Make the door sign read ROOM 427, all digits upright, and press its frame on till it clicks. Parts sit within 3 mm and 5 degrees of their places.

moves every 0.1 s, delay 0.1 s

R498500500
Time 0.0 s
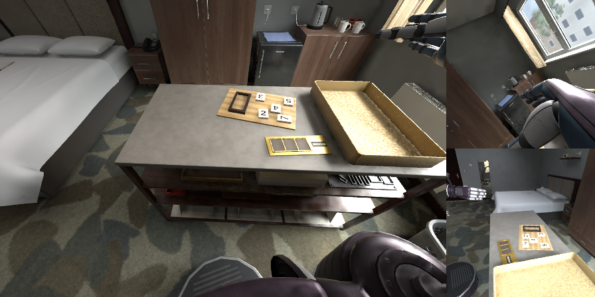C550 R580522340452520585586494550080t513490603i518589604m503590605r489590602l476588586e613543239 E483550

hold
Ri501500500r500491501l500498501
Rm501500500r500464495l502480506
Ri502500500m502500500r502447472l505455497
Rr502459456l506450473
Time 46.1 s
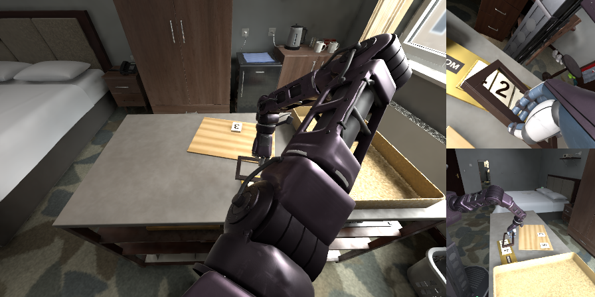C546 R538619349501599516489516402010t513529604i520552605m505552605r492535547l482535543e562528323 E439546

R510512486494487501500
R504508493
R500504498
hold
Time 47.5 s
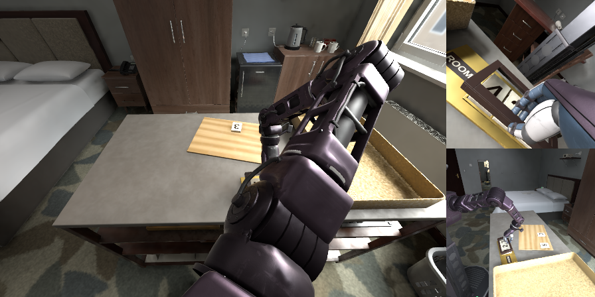C546 R543625342497600507510508401010t513529604i520552605m505552605r492535547l482535543e561530325 E439546

R499501497488499501500e491510510
R499501497490500501500
R499505497
R499508498e493506507
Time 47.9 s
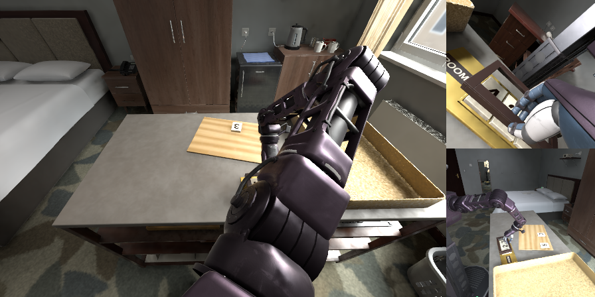C546 R543625340496600494511495401010t513529604i520552605m505552605r492535547l482535543e559533328 E438546

R499510499e492504507
R499510499e493506507
R499508499e496506505
R499507499
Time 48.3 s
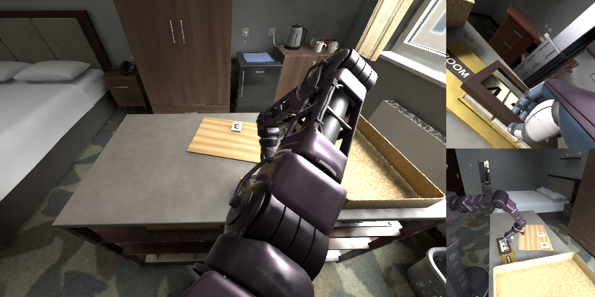C546 R543629340496600493511493401010t513529604i520552605m505552605r492535547l482535543e557535330 E439546

R498504500500500499500
R497503500t501514495m500491496r499501500
R497504500500500499500
R497505501499500498500
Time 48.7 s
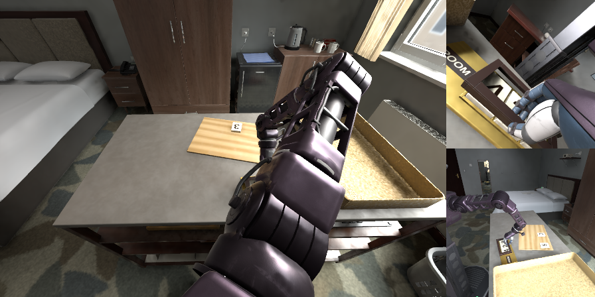C546 R543631341497600492511493401010t513529604i520552605m505552605r492535547l482535543e556536331 E439546

R497505501
R497504502
R498504501499500499500
Rt500511497i498491497
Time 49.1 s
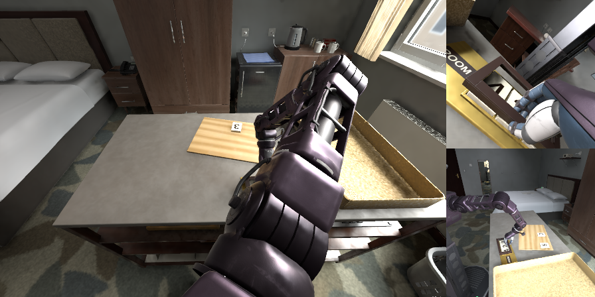C546 R543631341498600492511492401007t513531603i520551605m505550605r491536547l482535543e555538332 E439546

hold
hold
hold
Rt502510497m500496499
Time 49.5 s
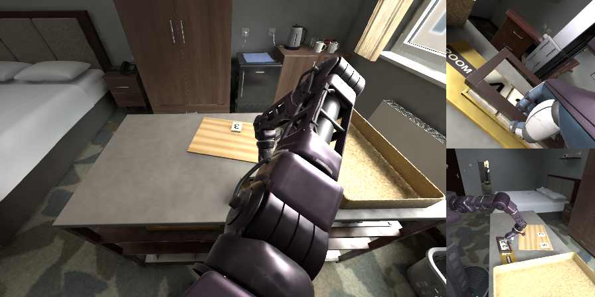C546 R543632341499600491511491401003t513532604i519548604m505547604r491536547l482535543e555539332 E439546

hold
R499500500502501503500
R501500500507504509500
R502500500511505512500
R502501499509504508500t501511496i500493498m499495498
R500502499
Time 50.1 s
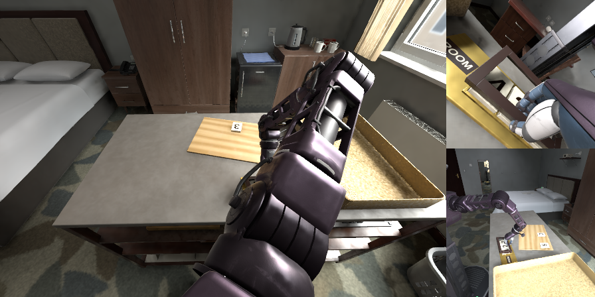C546 R543632341490599499507499400003t513533604i519548604m505548604r491536547l482535543e557535330 E439546

R498503500
R497504500
R497504501499500499500
R497505502
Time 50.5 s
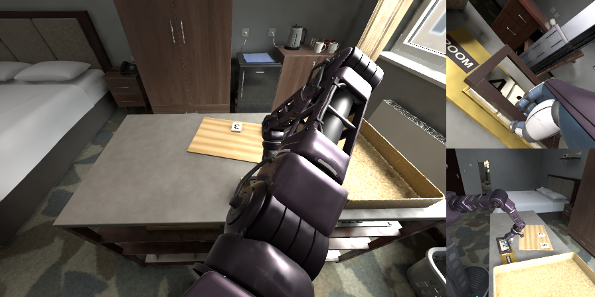C546 R543632342488599503505503400002t513532604i520547604m505547604r491536547l482535543e558534329 E439546

R497506503499500499500
R497506503499500499500
hold
hold
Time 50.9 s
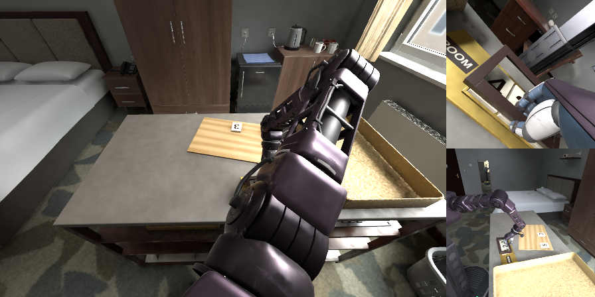C546 R543632342489599501505502400002t512532604i520547604m505547604r491536547l482535543e557535330 E439546

Rt502513495i499495498m500496498
hold
R498506502
R498506505501502502500
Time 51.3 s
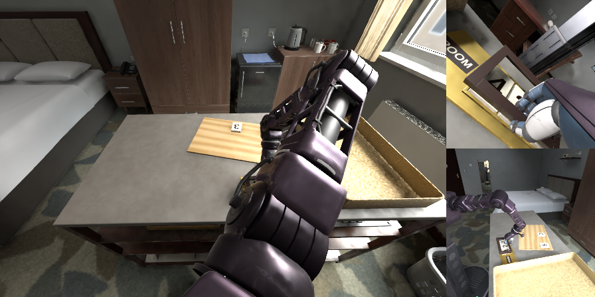C546 R543632342490599501505501400002t513533603i520548604m505548604r491536547l482535543e557535330 E439546

R499507509501504504500
R499508510502504504500
R499510507
R497511504
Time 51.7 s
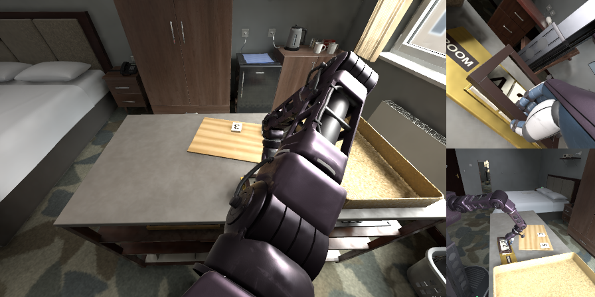C546 R543632344486599502501502400002t513534603i520549604m505549604r491536547l482535543e558536331 E439546

hold
R496512505501500500500
R496513506
R496513507500500499500
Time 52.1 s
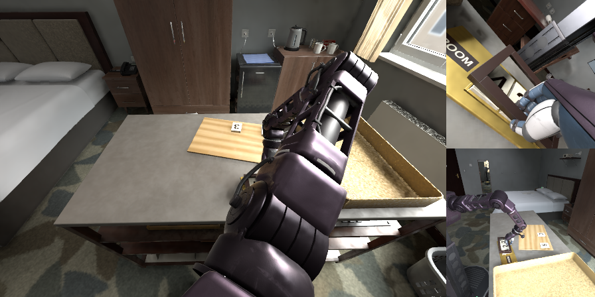C546 R543632345487599502500502400002t513534603i520549604m505549604r491536547l482535543e558536331 E439546

R496514507
hold
R497514507
hold
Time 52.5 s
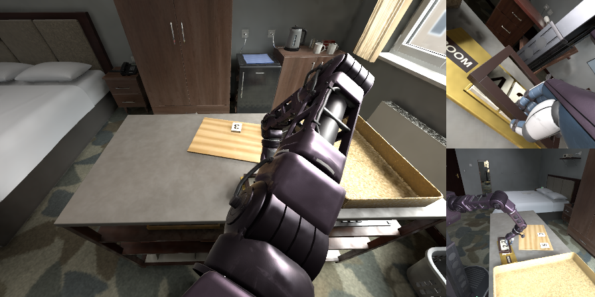C546 R543632345489599501500501400002t513534603i520549604m505549604r491536547l482535543e557537332 E439546

hold
R497514508511495504500
R497515508518492506500
R497515507517492506500
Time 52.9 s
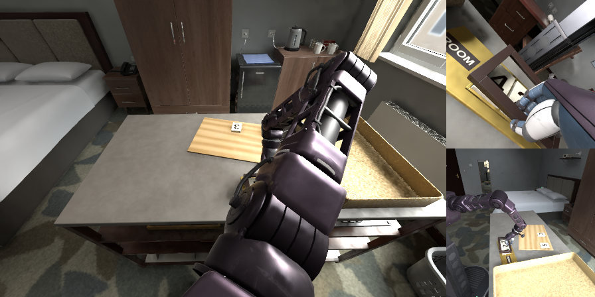C546 R543633346487599507503507400002t513534603i520548603m505549604r491536547l482535543e558536332 E439546

R498514504508496503500
R498512502
R497512502
R496513503501500499500
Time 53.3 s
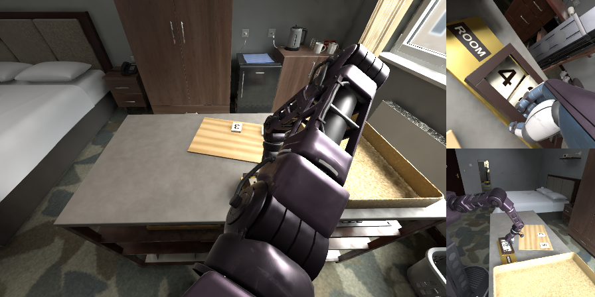C546 R542634347483597517507518402001t513530604i519544602m504545602r491536547l482535543e559532329 E439546

R496514503
R496515504500500498500
R496515505
hold
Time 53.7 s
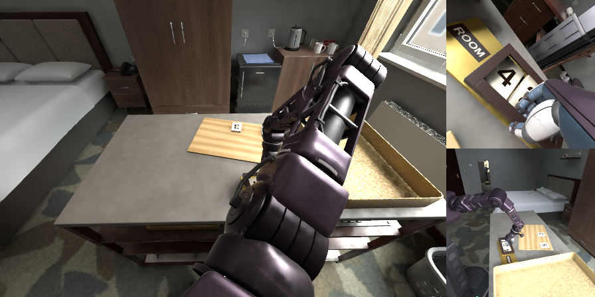C546 R542634347484598515507517402001t513530604i519543602m504544602r491536547l482535543e558533330 E439546

R497515505
hold
hold
R498511503
R498507501
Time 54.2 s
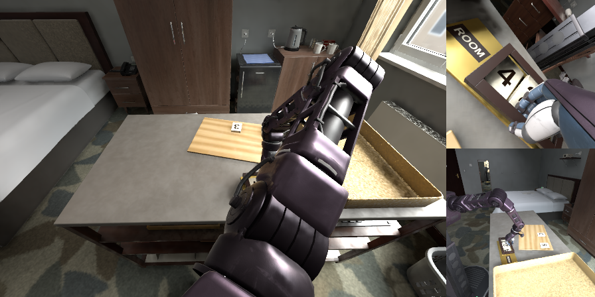C546 R542634347485598515508516402001t513530604i519544602m504545602r491536547l482535543e558533330 E439546

R499504500
R499501498
R499499498
R499498497
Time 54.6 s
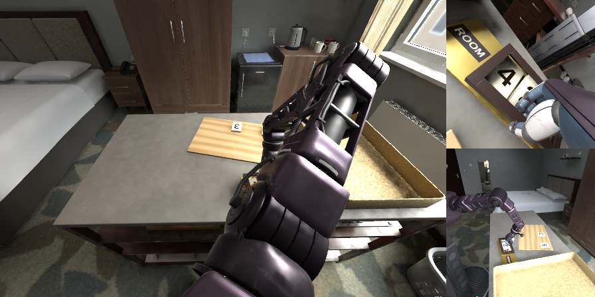C546 R542633346484597516507517402002t513531604i519545603m505546603r491536547l482535543e558532328 E439546

R500497497
R500496497t501513495m500496498
R500496497
R499496497t501512496i499494498m500494497
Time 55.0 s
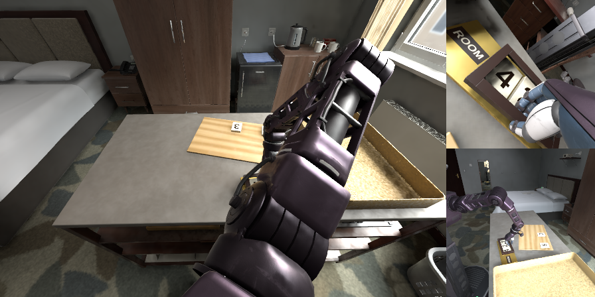C546 R542632345485597517508518402002t513532604i520547604m505547604r491536547l482535543e559530327 E439546

R499496497
R499496497
hold
hold
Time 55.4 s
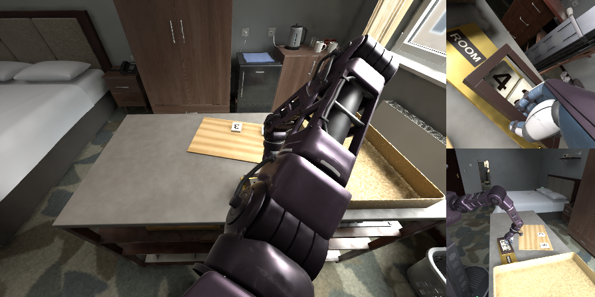C546 R542631344485597516508518402002t513532604i520547604m505547604r491536547l482535543e559529326 E439546

hold
R499498498504502500500
R498497496508504501500
R499498494511505501500
R499499495512504501500
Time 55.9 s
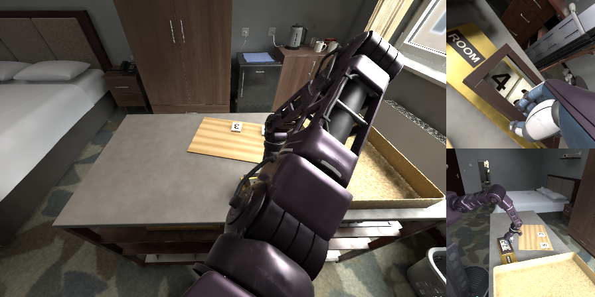C546 R542630343485596522505523403002t513532604i520547604m505547604r491536547l482535543e559526324 E439546

R500501497510503500500
R499501498508501500500t502512496
R499501500
R499500502502500500500
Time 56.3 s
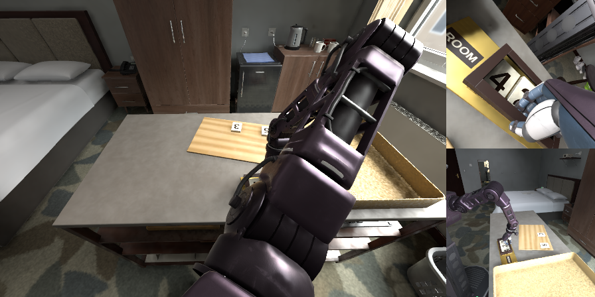C546 R542631343485592535501536407002t513532604i520547604m505547604r491536547l482535543e560523322 E439546

R499500503
R499500503
R499500503
R498499503
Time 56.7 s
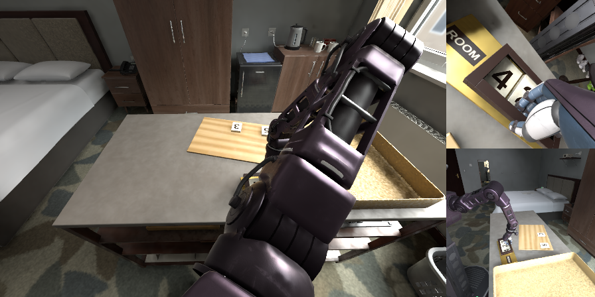C546 R542631344485592537501537407002t513532604i520547604m505547604r491536547l482535543e560523322 E439546

R498499502
hold
R499500498
R500500495
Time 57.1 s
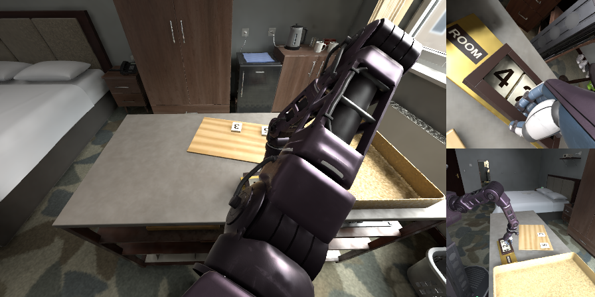C546 R542631345485592537501537407002t513532604i520547604m505547604r491536547l482535543e560523323 E439546

R500500494
R500499494
R499499496t503511496i498494498
hold
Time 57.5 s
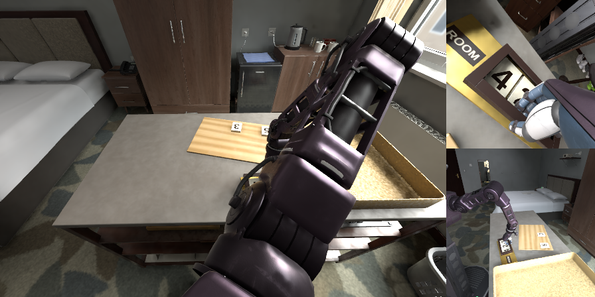C546 R542631343485592537501537407002t513532604i520547604m505547604r491536547l482535543e560522322 E439546

R499500499
hold
hold
R499499498500498500500
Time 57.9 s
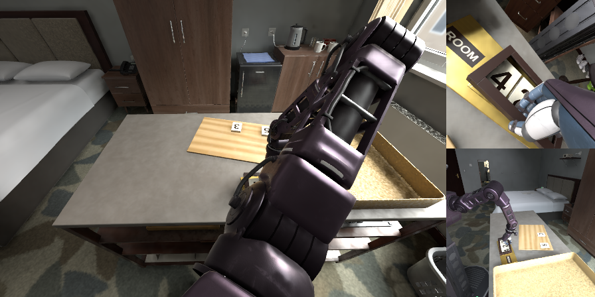C546 R542631343485592537501537407002t514532604i519547604m505546603r491536547l482535543e560522322 E439546

R500498497501496500500
R500498497501495499500
R501498498502495499500e501499498
R500499499502497499500
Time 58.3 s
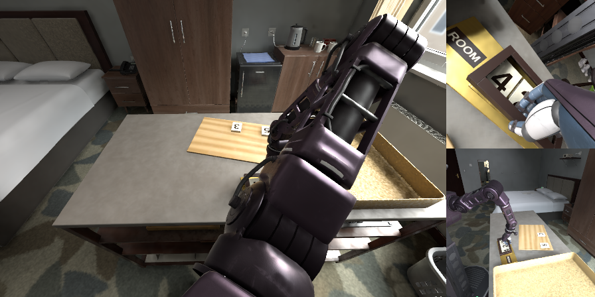C546 R543630342484592537506538408002t514532604i519547604m505546603r491536547l482535543e560522322 E438546

R500499500502498499500
hold
R499500499t501511496
hold
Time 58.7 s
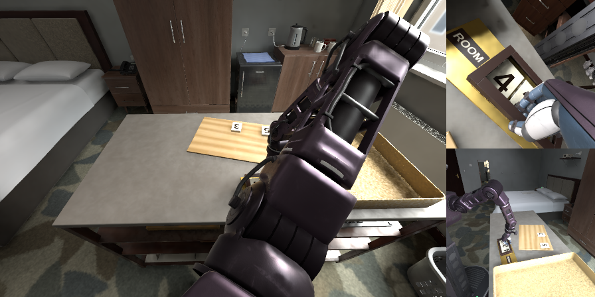C546 R543630342484591538508540409002t514532604i519547604m505546603r491536547l482535543e559521322 E439546

hold
hold
R499500500501500500500
R498501501503501500500
R498501500
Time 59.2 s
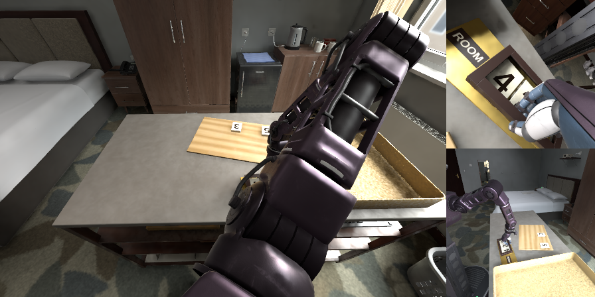C546 R543630342484591539508540409002t513532604i519547604m505546603r491536547l482535543e559521322 E439546

R497501499502500499500
R497500499502500499500
R497500500502500498500
R498500501
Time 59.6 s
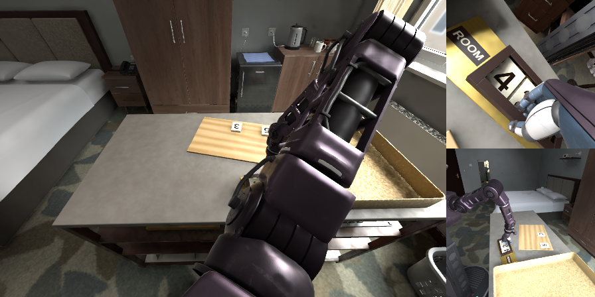C546 R542631342484589542508543410002t513532604i519547604m505546603r491536547l482535543e558520322 E438546

hold
hold
hold
R499499501t500508497i500495498
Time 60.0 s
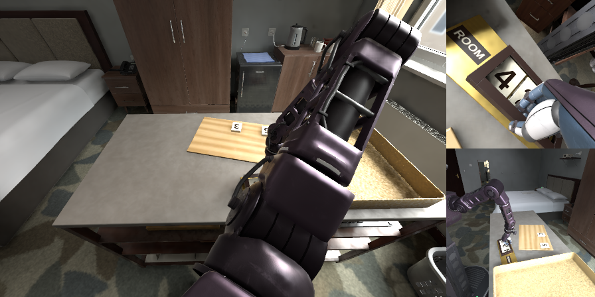C546 R542631343486589543508544411002t513532604i519547604m505546603r491536547l482535543e557520323 E439546

R498498502t500503499i500498499m500498499
R498498503t500499500i500501500m500501500
R499498504t500497500i500503500m500503500
R499498504t500495500i500504500m500504500
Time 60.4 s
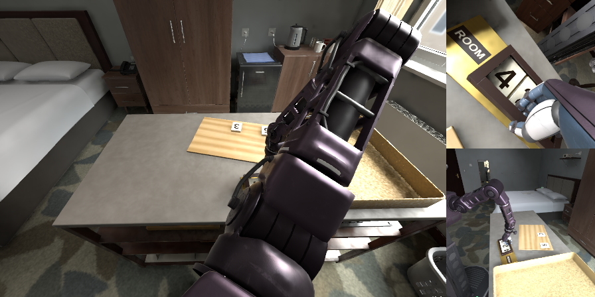C546 R542630344486589543508544411005t513531604i520549605m505548604r491536547l482535543e557520323 E439546

R499498504498500499500t500492500i500507500m500507500r500500501l500500502
R498498504492500497500i500507500m500507500r500498505l500499503
R498500503486501495500i500506501m500506501r500499504l501498505
R498501502482501494500m500503501l500499503
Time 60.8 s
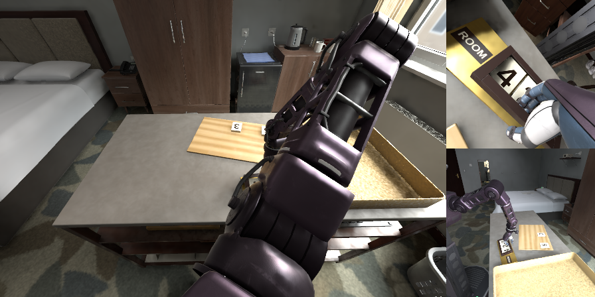C546 R542630345487592537509538408021t513523604i520558605m505557604r491534550l482534545e557521324 E439546

R498501501481501493500m500499501r501499503
R498501501480501493500l500500501
R498502500481501493500t499500500i500499500m500498500r500499503
R498502500484501495500i500498500l501500503
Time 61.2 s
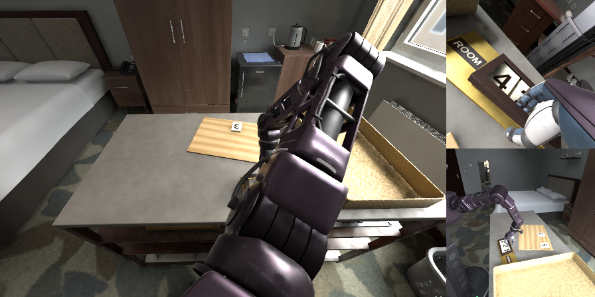C546 R542631345496599512510513401024t513523604i520560606m505558606r492533554l482533548e555528329 E439546

R499501498488500496500m500498499
R499500497493500498500i500498500
R499500496497500499500
Ri500498499
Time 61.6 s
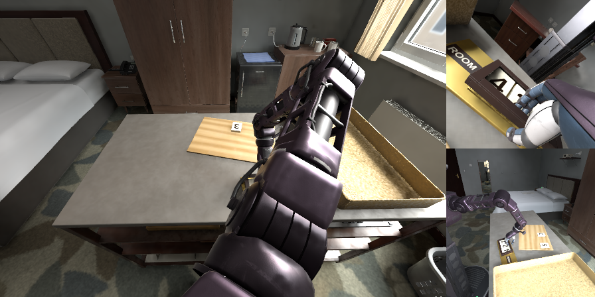C546 R542631344500600498510498401022t512523604i520558606m505556605r492533555l482533550e553535332 E439546

R500499497
Ri500499500
hold
Rm500501500
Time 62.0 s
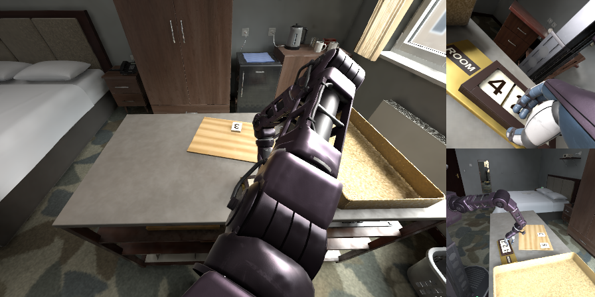C546 R542631343501600497510497401021t512523604i520556605m505556605r492533555l482533550e553535332 E439546

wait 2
R499498499t500487500i500513500m500512500
R499497499t500478500i500522500m500522500
R499495499m500519500
R500495498
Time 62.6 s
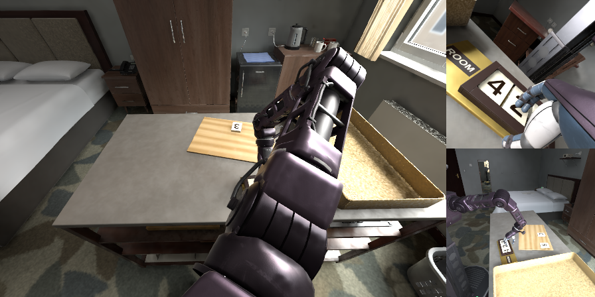C546 R542631343501600498510498401052t512507605i520572606m505572605r492533555l482533550e553535332 E439546

R500495497m500503500
R500496495
R500497493
R500498490501500500500
